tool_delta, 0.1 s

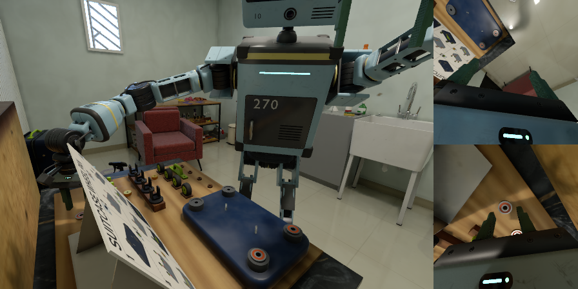R -416 384 536, 0 100 0, -99 0 -14, 46. L 280 -74 394, 0 100 0, 98 0 -21, 110. Base. Camera 439, 1 31 95, 100 -3 0

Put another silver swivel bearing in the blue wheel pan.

R500499508 L500500500 B500500500
